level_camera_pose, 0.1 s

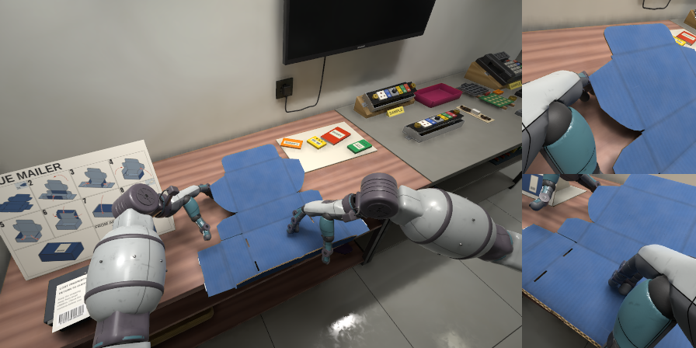R 113 661 400, -26 91 -32, -60 11 79, 114, tips 24 -13 152, 30 124 155, 8 119 153. L -170 650 494, 65 75 -10, 4 -17 -98, 119, tips 21 41 132, 29 -158 133, 6 -157 134. Base. Camera 697, -3 69 72, 100 4 0
R528665350474591468440511579114t500500500i500500500m500500500 L457662374565575490504483402119t500500500i500500500m500500500 B500500500

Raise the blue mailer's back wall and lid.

R528669350475590465439514578110t498506501i500499500m498503502 L458663374565575489504482402119t500499501i501500500m500501501
